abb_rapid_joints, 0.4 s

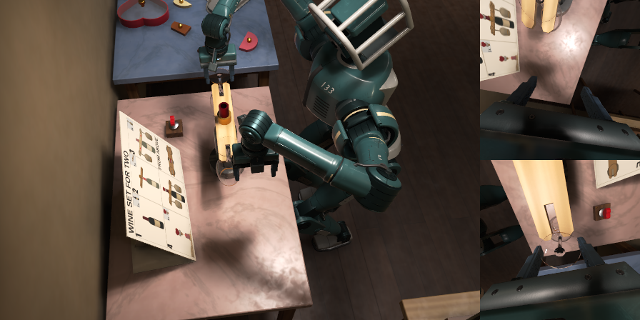R joints 141 25 -123 97 -45 82 -31, 419 -109 260, -1 0 -100, 100 -8 -1, 67. L joints 150 54 -125 102 -54 100 -55, 391 289 299, -1 -1 -100, -100 9 1, 86. Torso joints 265. Base. Camera 537 874 1291, -10 -54 -84, -98 20 -1
T_ROB_R: MoveAbsJ [141.4,25.0,-122.7,97.3,-45.0,82.0,-30.5], vmax, fine, tool0;
T_ROB_R: g_MoveTo 66.8;
T_ROB_L: MoveAbsJ [150.1,53.5,-125.4,101.6,-54.4,99.9,-54.6], vmax, fine, tool0;
T_ROB_L: g_MoveTo 86.2;
Set_torso [265.2];
Set_base [0.0,0.0,0.0];

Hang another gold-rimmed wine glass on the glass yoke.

T_ROB_R: MoveAbsJ [140.2,19.5,-122.2,94.5,-43.2,80.2,-28.9], vmax, fine, tool0;
T_ROB_R: g_MoveTo 60.9;
T_ROB_L: MoveAbsJ [150.1,53.6,-125.5,101.7,-54.4,99.9,-54.6], vmax, fine, tool0;
